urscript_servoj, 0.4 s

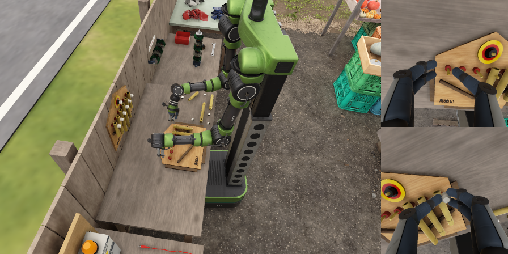R joints -15 -12 105 29 -71 126, 401 -89 898, -2 -6 -100, -41 -91 6, 8, tips 0 -12 144, 12 12 146, -12 13 146. L joints 6 1 94 40 -104 81, 460 194 912, 0 0 -100, -16 -99 0, 29, tips 0 24 145, 12 -23 147, -12 -23 146. Torso joints 773. Base. Camera 346 1009 2225, -4 -61 -79, -100 1 4
servoj([-0.2655, -0.2010, 1.8374, 0.5037, -1.2354, 2.1915]) # right
rq_move(239) # right
set_thumb([0.000, -0.012, 0.144]) # right
set_index([0.012, 0.012, 0.146]) # right
set_middle([-0.012, 0.013, 0.146]) # right
servoj([0.1081, 0.0242, 1.6401, 0.6914, -1.8128, 1.4178]) # left
rq_move(196) # left
set_thumb([0.000, 0.024, 0.145]) # left
set_index([0.012, -0.023, 0.147]) # left
set_middle([-0.012, -0.023, 0.146]) # left
set_torso([0.773])
set_base([0.000, 0.000, 0.0000])

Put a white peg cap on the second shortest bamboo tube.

servoj([-0.3828, -0.2222, 1.7973, 0.4697, -1.1276, 2.2729]) # right
rq_move(255) # right
set_thumb([0.000, -0.001, 0.139]) # right
set_index([0.012, 0.002, 0.141]) # right
set_middle([-0.012, 0.001, 0.141]) # right
rq_move(195) # left
set_index([0.012, -0.023, 0.146]) # left
